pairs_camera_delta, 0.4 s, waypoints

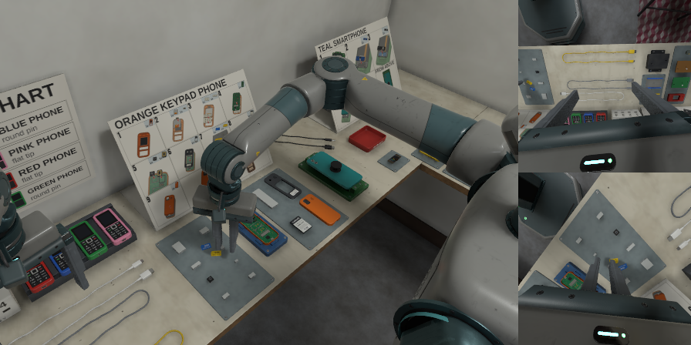R -79 171 943, -4 74 67, -98 -16 12, 22. L -339 215 619, -4 74 67, -63 50 -59, 128. Base. Camera 1616, 4 -74 -67

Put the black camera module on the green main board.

R: position x=-32 y=+51 z=-46 rotation rx=-1.6 ry=+25.2 rz=+23.0 | L: position x=+0 y=+0 z=+0 | base forward=+0 left=+0 turn_left=+0.0
